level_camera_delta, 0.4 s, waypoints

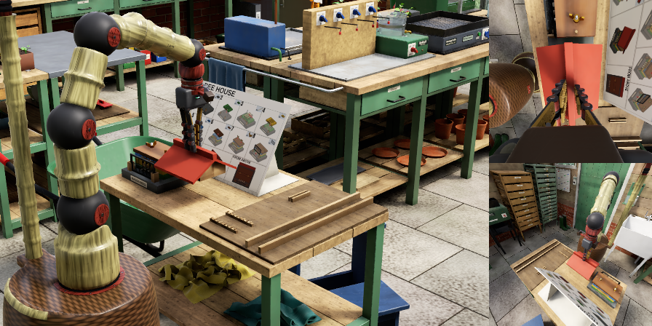R -156 772 2119, 0 100 0, 73 0 68, 15. Base. Camera 952, 0 37 93, 100 1 0

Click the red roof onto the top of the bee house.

R417445611500501500485 B500500500
